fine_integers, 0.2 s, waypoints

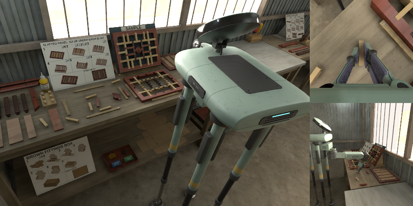R 596 -216 31, -36 23 -91, 53 85 0, 13. Base. Camera -547 612 861, 70 -34 -63, -35 -93 11
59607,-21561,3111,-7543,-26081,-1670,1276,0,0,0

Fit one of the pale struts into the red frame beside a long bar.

59500,-21364,5611,-7428,-26110,-1644,44,-12,0,0
